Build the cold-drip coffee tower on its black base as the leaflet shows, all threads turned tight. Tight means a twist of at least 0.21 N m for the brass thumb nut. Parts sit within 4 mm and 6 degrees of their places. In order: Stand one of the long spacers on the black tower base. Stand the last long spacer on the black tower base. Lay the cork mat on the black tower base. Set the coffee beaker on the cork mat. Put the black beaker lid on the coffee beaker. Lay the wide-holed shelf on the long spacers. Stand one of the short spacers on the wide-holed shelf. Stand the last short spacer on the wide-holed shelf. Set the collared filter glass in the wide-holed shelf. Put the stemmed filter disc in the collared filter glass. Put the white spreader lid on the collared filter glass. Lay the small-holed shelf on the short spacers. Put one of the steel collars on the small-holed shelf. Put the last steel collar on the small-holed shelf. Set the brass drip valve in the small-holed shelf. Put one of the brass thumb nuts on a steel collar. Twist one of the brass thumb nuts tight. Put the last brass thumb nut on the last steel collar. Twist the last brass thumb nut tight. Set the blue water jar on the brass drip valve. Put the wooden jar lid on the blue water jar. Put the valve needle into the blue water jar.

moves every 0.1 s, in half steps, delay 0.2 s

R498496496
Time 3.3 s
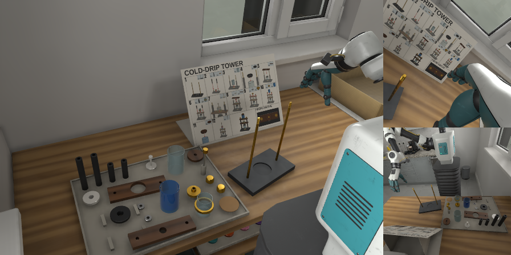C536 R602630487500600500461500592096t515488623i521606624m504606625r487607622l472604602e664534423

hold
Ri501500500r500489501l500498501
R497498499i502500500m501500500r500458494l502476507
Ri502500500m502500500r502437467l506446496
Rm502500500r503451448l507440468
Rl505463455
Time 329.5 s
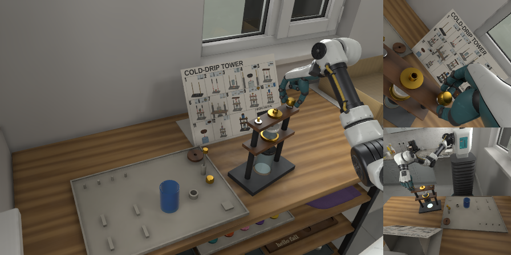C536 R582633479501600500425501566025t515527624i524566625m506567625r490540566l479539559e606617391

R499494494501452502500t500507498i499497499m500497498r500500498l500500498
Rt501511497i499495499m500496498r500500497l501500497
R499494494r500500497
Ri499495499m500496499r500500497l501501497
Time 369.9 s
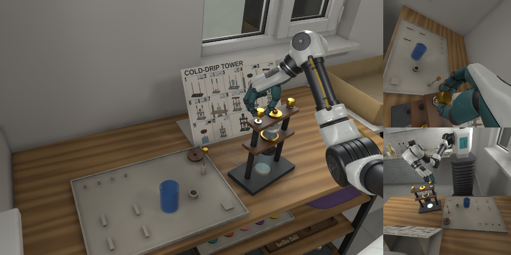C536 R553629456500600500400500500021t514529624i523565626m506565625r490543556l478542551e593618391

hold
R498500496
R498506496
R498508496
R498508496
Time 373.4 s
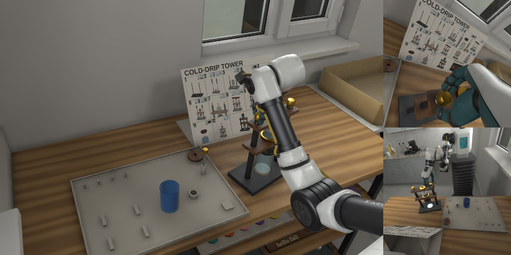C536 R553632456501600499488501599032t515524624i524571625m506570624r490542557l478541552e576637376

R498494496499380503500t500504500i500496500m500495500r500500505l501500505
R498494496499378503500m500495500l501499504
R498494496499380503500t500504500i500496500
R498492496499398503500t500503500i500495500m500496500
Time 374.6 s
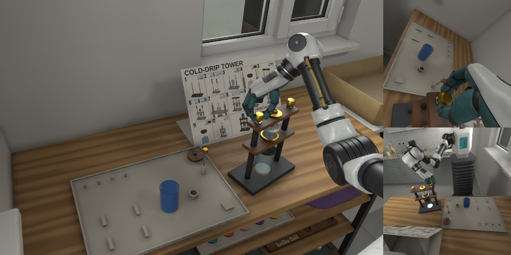C536 R553632455500600499401500489021t515528624i523565625m506565625r490540564l479539557e591617391

R499496498500560500500i500496499r500500497l500500498
R499496498500592500500t500509498i500497499m500496499l500500498
R499496498500612500500t500507499i500498500m500497500r500501497l500500498
R498496496502620499500t500508498i499497499m500496499l500501498
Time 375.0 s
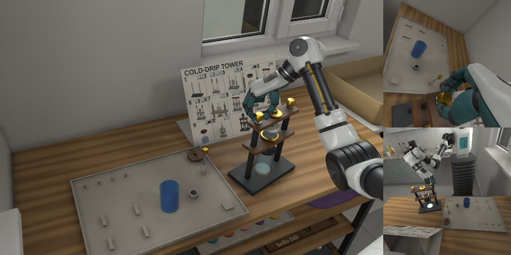C536 R552632456500600500400500509021t515528624i523564625m506564625r490540560l479540554e594622389

R498496496502620499500t500509498i499496499m500495498r500501498
R499498498502618499500t501510497i499495499r500501499l500501499
R499496498500616500500r500501499l500501499
R499496498499616498500t501511497
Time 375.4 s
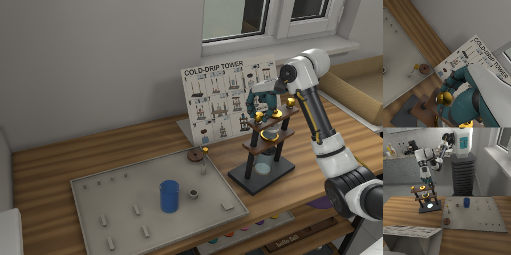C536 R552632455500600500434500576021t515528624i524565625m506565625r490541557l479541552e592634381

R499496498499616498500i499496499r499501499
R498496496498622496500
R500496496498626496500
R498496496498612496500
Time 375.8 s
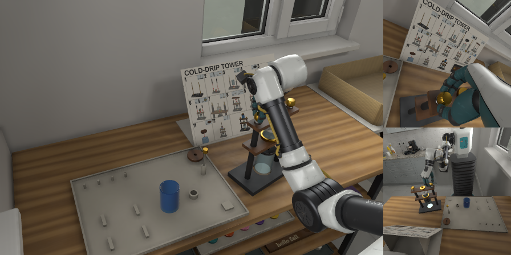C536 R552632456499600500497500600021t515528624i524564625m506564625r490542556l478542551e572636375

R500496496501588497500t501510498r500501500
R500496496501542497500t500505499i500498499m500498499
R500496496499490498500t500499500i500501500m500501500r500499500
R501496497498438501500t500498500i500502500m500502500r500499500
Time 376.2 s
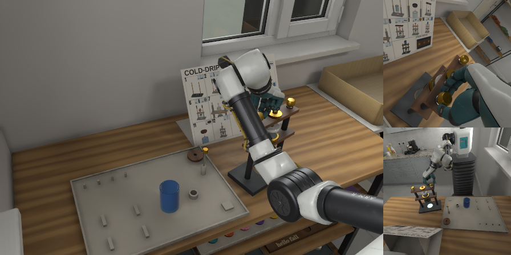C536 R552632456500600500572500569021t515528624i523564625m506564625r490542556l478542551e559628376

R501496497498400501500t500496500i500504500m500504500
R501498497500380500500t500496500i500504500m500504500
R498498496502376499500
R498496496501378502500i500502500m500503500r500498502l500499501
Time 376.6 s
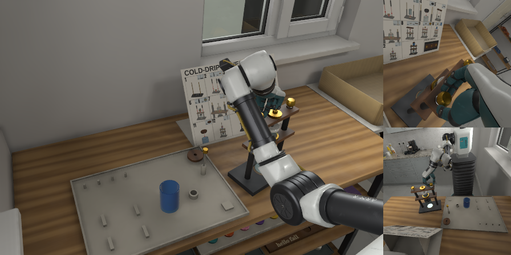C536 R553632456500600499549501587026t515525624i524567625m506567625r490542556l478542551e563632375

R498494496501384502500i500502500r500499506l500498505
R498494496501384502500r500499506l500499504
R498496496499382503500l500500504
R498496496498382501500t500505500i500496500m500496500r500500505l501499505
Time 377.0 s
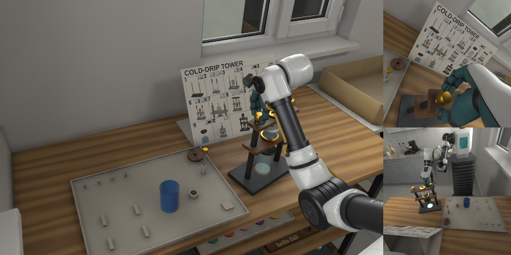C536 R553632456501600500471501596033t515523624i524570625m506571625r490540559l478540552e581636377

R498496496499380503500
R498494496499378503500i500496500m500495500
R498494496499396503500t500504500i500496500m500495500
R498494496499420503500t500499500i500496500
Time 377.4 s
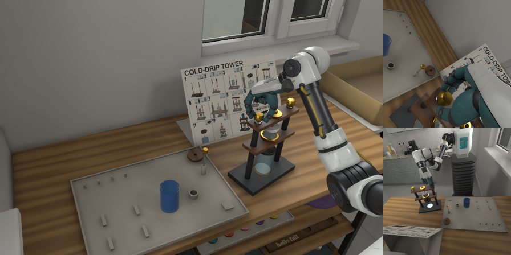C536 R553633456502600500411502546027t515526624i524568625m506568625r490540566l479539559e595629385

R498494496499452503500t500501500i500501500m500500499
Rt500506498i500500499m500499499r500500499l500500499
Rt500512497i499497499m500497499r500500497l501500497
R500496496t500510498m500496499
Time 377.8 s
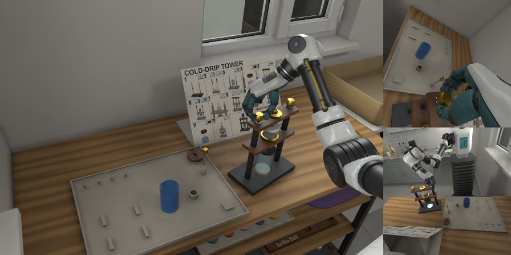C536 R552632456500600500400500491024t516526625i524565625m506565625r490540566l479539559e591618391

Rt500507499i500497500r500500497l501501497
R498496496500508500500t500506499r500500497l501500497
R498496496500528500500l500500498
R499496498500558500500i500499499m500497499r500500497l500500498
